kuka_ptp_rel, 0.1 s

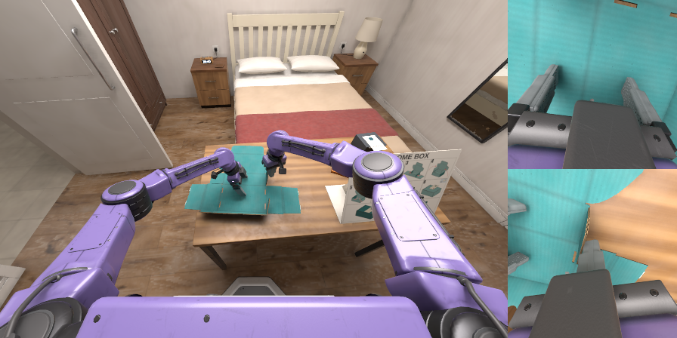R joints 87 13 65 58 -54 -77 39, 605 -83 66, 1 6 -100, 42 -91 -5, 0. L joints 68 21 89 64 -68 -71 -34, 571 49 19, -1 -34 -94, -100 4 0, 93. Torso joints 786. Base. Head 0 52. Camera 123 0 715, 62 0 -79, 0 -100 0

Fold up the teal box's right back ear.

R: PTP_REL {A1 -1.15, A2 -0.79, A3 1.14, A4 -1.10, A5 -0.63, A6 0.84, A7 -8.51}
L: PTP_REL {A1 -0.04, A2 0.01, A3 0.04, A4 -0.10, A5 0.06, A6 0.00, A7 -0.14}
L: GRIP(94.0)
